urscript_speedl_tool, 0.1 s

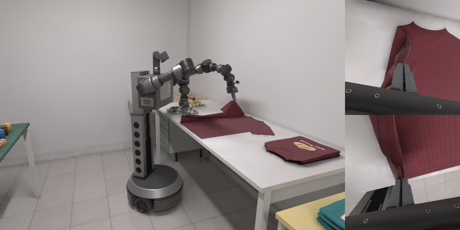R 95 515 1867, 0 100 0, 30 0 -95, 2. L 556 420 2015, 31 95 10, 30 0 -95, 2. Base. Camera 1440, 0 27 96, 100 1 0

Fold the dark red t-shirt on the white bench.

speedl(in_tool([0.039, -0.037, 0.000, 0.00, 0.00, -0.19]), a=5) # right
rq_move(252) # right
speedl(in_tool([0.037, -0.121, 0.008, 0.05, 0.00, -0.17]), a=5) # left
rq_move(252) # left
set_base([0.000, 0.000, -0.17])
